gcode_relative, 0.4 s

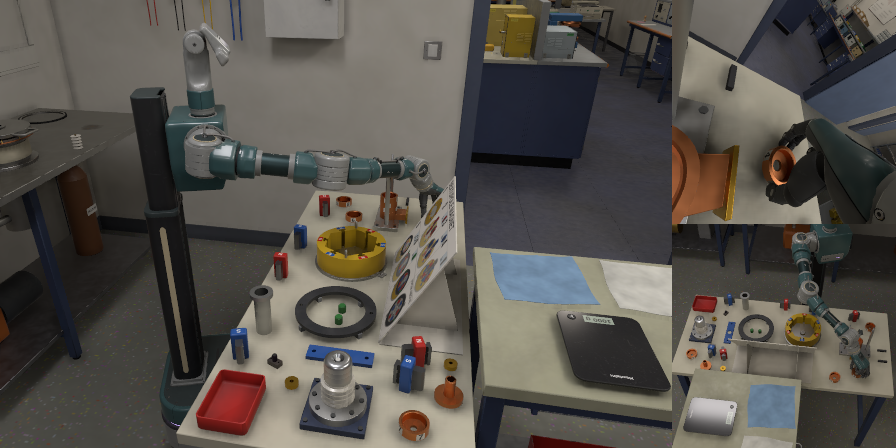R 768 -22 821, 9 -15 -99, 77 64 -2, 56, tips 15 10 125, 24 81 125, 7 81 125, -10 40 66, -21 40 60. Base. Camera 220 -1532 1601, 13 88 -46, 99 -15 0

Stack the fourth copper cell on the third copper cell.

G91 G1 X0.4 Y-0.2 Z-1.0 A0.0 B0.0 C0.0 S38.9
M100 (thumb) 0.0 6.6 -1.0
M100 (index) 0.1 -3.6 -0.9
M100 (middle) 0.0 -2.6 -0.8
